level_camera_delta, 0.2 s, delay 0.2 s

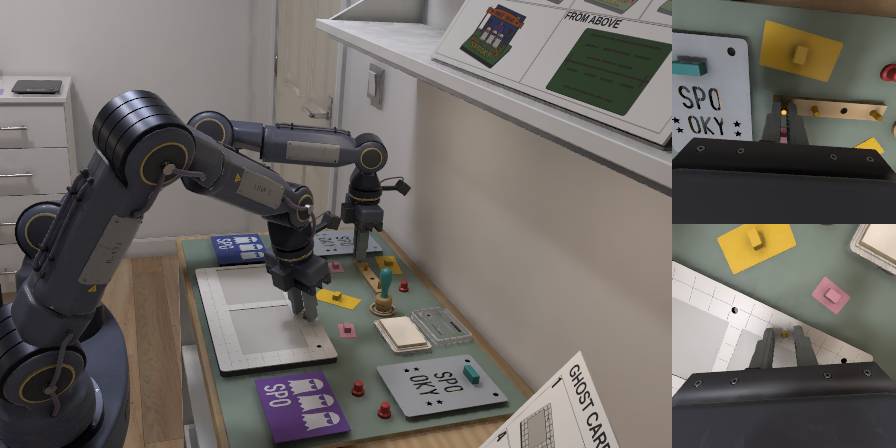R -16 586 998, 17 97 19, 74 0 -67, 24. L 91 590 1254, 0 100 0, 30 0 -95, 7. Base. Camera 626, 3 39 92, 100 -7 0

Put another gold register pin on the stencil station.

R526455535500485500500 L467469499500500500499
